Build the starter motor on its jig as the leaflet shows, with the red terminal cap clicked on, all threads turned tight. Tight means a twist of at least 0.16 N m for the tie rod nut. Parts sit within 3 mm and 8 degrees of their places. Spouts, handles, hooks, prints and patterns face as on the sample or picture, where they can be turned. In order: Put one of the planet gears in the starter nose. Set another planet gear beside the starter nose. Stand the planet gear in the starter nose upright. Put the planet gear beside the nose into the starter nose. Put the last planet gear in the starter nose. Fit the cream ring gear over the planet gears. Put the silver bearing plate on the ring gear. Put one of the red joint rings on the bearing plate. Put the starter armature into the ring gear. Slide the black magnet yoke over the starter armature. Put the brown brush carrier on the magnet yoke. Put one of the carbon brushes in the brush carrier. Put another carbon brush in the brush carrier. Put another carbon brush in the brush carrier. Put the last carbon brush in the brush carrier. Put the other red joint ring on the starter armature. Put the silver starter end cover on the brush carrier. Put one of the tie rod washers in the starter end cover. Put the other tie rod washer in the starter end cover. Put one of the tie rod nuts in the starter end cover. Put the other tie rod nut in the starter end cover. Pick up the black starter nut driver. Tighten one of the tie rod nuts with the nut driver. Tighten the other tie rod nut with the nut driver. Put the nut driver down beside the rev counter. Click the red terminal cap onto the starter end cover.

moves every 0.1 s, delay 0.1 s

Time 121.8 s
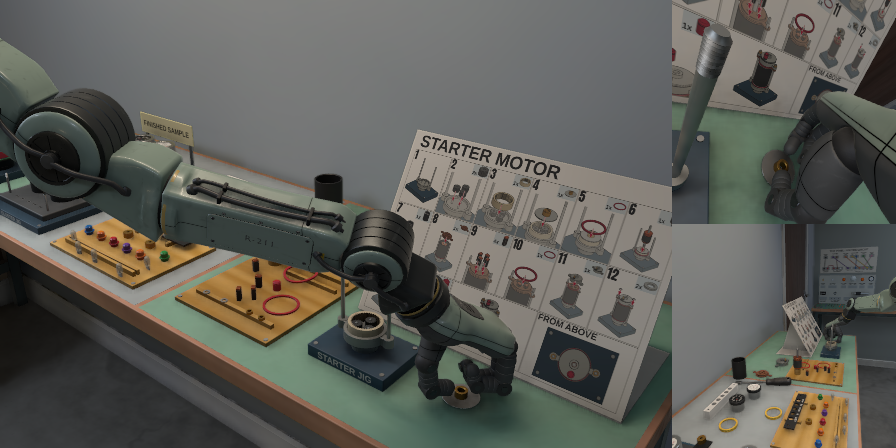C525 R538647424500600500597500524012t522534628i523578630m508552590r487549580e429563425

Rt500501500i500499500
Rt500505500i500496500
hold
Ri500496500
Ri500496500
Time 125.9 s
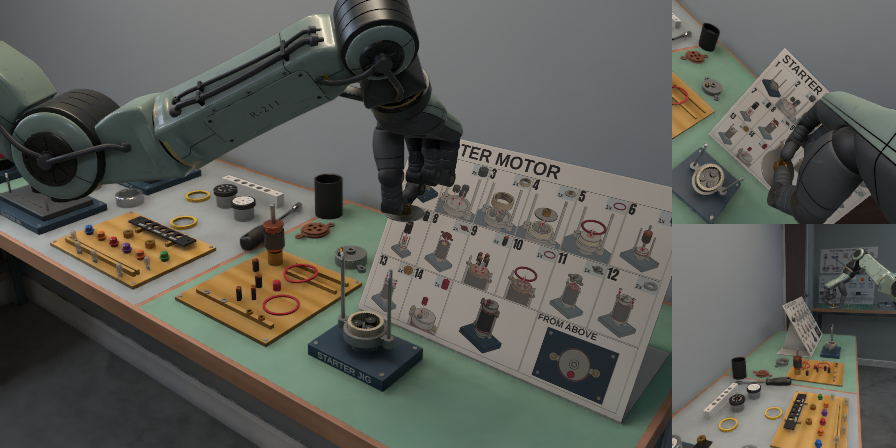C525 R519589440501600500547500588003t522540629i525569631m508554576r487551567e430563424

R485510512501481501500
R485517511500481501500
R486528510500482501500
R488537510500485501500
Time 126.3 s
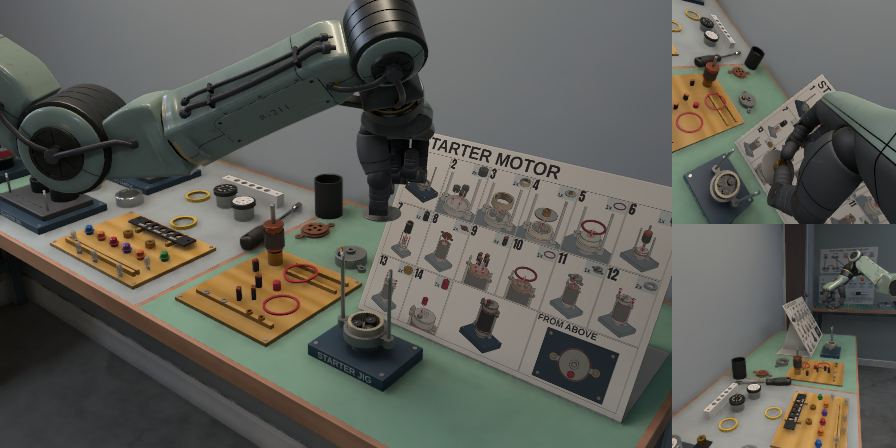C525 R512593445501600500520500598003t522540629i525569631m508554576r487551567e430562426

R492544507500490501500
R496548503500495500500
R499548500
R499545500
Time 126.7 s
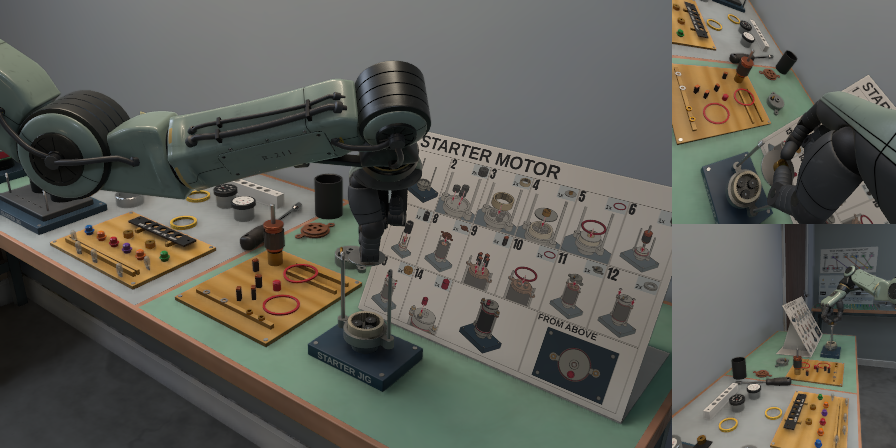C525 R509612448500600500503500600003t522540629i525569631m508554576r487551567e428565428

R500534500
R500523500
R500511500
R500504500
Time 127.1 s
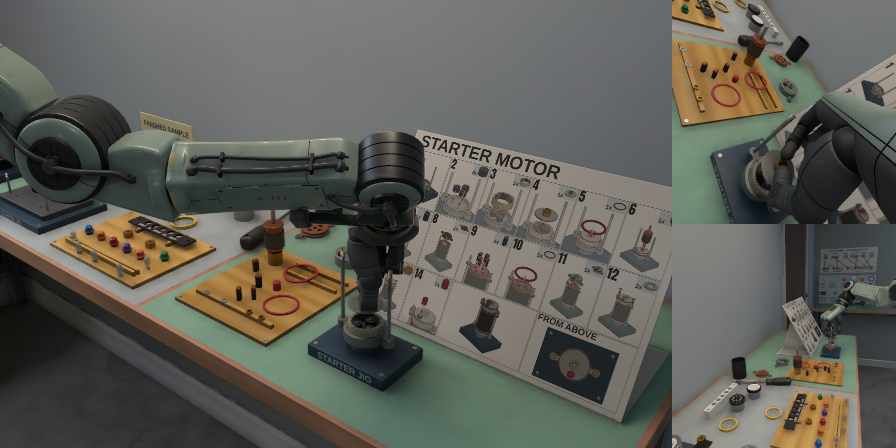C525 R509628448500600500503500600003t522540629i525569631m508554576r487551567e428566428

hold
hold
R500502499
R499506499
